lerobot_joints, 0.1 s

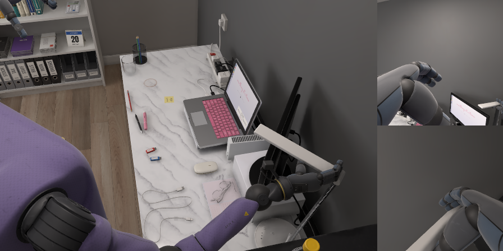R joints 23 27 18 79 -34 -19 125, 590 -614 504, 100 -2 -4, -1 -97 25, 83, tips 11 -12 103, 26 95 106, 7 95 106. L joints 95 32 -27 126 75 -90 91, 329 79 851, 17 -78 -60, -92 8 -37, 83, tips 17 11 104, 26 -92 107, 7 -92 107. Torso joints 540. Camera -114 -643 1286, 58 38 -73, 55 -84 0
{"right_j1.pos": 23.4, "right_j2.pos": 27.2, "right_j3.pos": 18.1, "right_j4.pos": 79.3, "right_j5.pos": -33.9, "right_j6.pos": -19.2, "right_j7.pos": 124.9, "right_grip.pos": 100, "right_thumb_x.pos": 11.1, "right_thumb_y.pos": -11.8, "right_thumb_z.pos": 103.3, "right_index_x.pos": 26.3, "right_index_y.pos": 94.5, "right_index_z.pos": 105.8, "right_middle_x.pos": 7.2, "right_middle_y.pos": 94.6, "right_middle_z.pos": 105.8, "left_j1.pos": 95.5, "left_j2.pos": 31.9, "left_j3.pos": -26.6, "left_j4.pos": 126.1, "left_j5.pos": 75.3, "left_j6.pos": -90.5, "left_j7.pos": 91.5, "left_grip.pos": 100, "left_thumb_x.pos": 16.7, "left_thumb_y.pos": 10.8, "left_thumb_z.pos": 104.2, "left_index_x.pos": 26.3, "left_index_y.pos": -91.7, "left_index_z.pos": 106.6, "left_middle_x.pos": 7.2, "left_middle_y.pos": -91.7, "left_middle_z.pos": 106.6, "t1.pos": 540.1}

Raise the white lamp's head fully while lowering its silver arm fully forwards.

{"right_j1.pos": 23.0, "right_j2.pos": 26.8, "right_j3.pos": 15.2, "right_j4.pos": 85.1, "right_j5.pos": -24.4, "right_j6.pos": -30.3, "right_j7.pos": 124.6, "right_grip.pos": 92, "right_thumb_x.pos": 16.7, "right_thumb_y.pos": -10.8, "right_thumb_z.pos": 104.2, "right_index_x.pos": 26.3, "right_index_y.pos": 91.7, "right_index_z.pos": 106.6, "right_middle_x.pos": 7.2, "right_middle_y.pos": 90.5, "right_middle_z.pos": 106.8, "left_j1.pos": 95.5, "left_j2.pos": 31.8, "left_j3.pos": -26.7, "left_j4.pos": 125.9, "left_j5.pos": 75.3, "left_j6.pos": -90.5, "left_j7.pos": 91.4, "left_grip.pos": 100, "left_thumb_x.pos": 16.7, "left_thumb_y.pos": 10.8, "left_thumb_z.pos": 104.2, "left_index_x.pos": 26.3, "left_index_y.pos": -91.7, "left_index_z.pos": 106.6, "left_middle_x.pos": 7.2, "left_middle_y.pos": -91.7, "left_middle_z.pos": 106.6, "t1.pos": 539.9}
